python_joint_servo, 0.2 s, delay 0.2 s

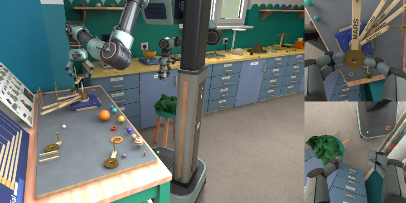R joints -46 4 130 1 -84 -80, 175 -254 46, 0 -3 -100, 13 99 -3, 60, tips 0 -39 146, 12 38 146, -12 38 146. L joints -7 33 121 35 -109 -128, 366 338 164, 0 0 -100, 83 56 0, 39, tips 0 27 130, 12 -29 131, -12 -28 130. Torso joints 798. Base. Camera -461 1078 477, 45 -81 -39, -87 -49 1
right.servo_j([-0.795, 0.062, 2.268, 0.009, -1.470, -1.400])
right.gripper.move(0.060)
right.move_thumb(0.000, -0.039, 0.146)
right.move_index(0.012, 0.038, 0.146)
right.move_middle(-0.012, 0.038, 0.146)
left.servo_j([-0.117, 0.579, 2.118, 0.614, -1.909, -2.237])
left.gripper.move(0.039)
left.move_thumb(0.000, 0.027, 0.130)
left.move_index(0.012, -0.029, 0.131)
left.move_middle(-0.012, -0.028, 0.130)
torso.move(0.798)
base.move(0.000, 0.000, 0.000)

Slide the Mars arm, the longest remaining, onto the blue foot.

right.servo_j([-0.796, 0.062, 2.268, 0.009, -1.469, -1.400])
left.servo_j([-0.108, 0.560, 2.089, 0.592, -1.899, -2.262])
left.gripper.move(0.024)
left.move_thumb(0.000, 0.011, 0.122)
left.move_index(0.012, -0.016, 0.125)
left.move_middle(-0.012, -0.016, 0.125)
